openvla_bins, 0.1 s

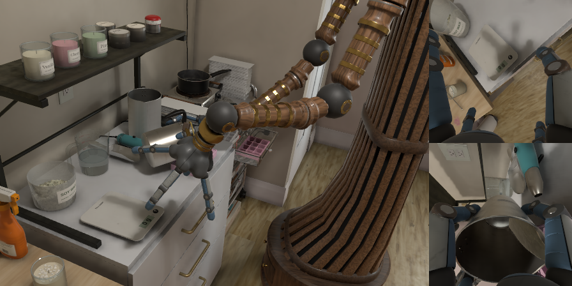R -143 -8 1501, -89 30 -33, 37 92 -15, 125, tips 0 -71 179, 72 1 178, 0 73 179, -73 1 179. L -129 127 1153, -52 68 51, 39 -34 85, 195, tips 0 110 179, 146 0 157, 0 -109 179, -146 0 158. Camera 992, 8 -86 -50

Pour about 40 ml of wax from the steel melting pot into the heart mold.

128 128 128 128 128 128 143 128 128 128 128 128 128 128 128 128 128 128 128 128 128 128 128 128 128 255 128 128 128 128 128 128 128 128 128 128 128 128
